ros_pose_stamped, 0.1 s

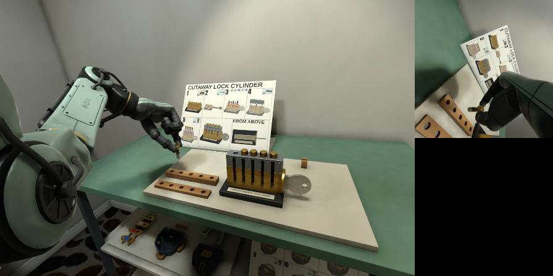R 425 291 135, 27 -45 -85, 91 41 7, 5, tips 19 36 148, 22 68 150, 8 53 77, -13 51 68. Camera 155 -201 358, 58 73 -36, 75 -65 -10
pose: {position: {x: 0.4253, y: 0.2911, z: 0.1352}, orientation: {x: 0.528, y: 0.804, z: -0.119, w: 0.246}}
gripper: {position: 0.0053}
thumb: {thumb_x: 0.0194, thumb_y: 0.0363, thumb_z: 0.1484}
index: {index_x: 0.0216, index_y: 0.0680, index_z: 0.1501}
middle: {middle_x: 0.0082, middle_y: 0.0533, middle_z: 0.0765}
ring: {ring_x: -0.0134, ring_y: 0.0506, ring_z: 0.0675}

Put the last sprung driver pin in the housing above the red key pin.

pose: {position: {x: 0.4437, y: 0.2501, z: 0.1571}, orientation: {x: 0.528, y: 0.803, z: -0.120, w: 0.248}}
gripper: {position: 0.0000}
thumb: {thumb_x: 0.0206, thumb_y: 0.0472, thumb_z: 0.1458}
index: {index_x: 0.0239, index_y: 0.0570, index_z: 0.1463}
middle: {middle_x: 0.0082, middle_y: 0.0533, middle_z: 0.0763}
ring: {ring_x: -0.0134, ring_y: 0.0507, ring_z: 0.0674}
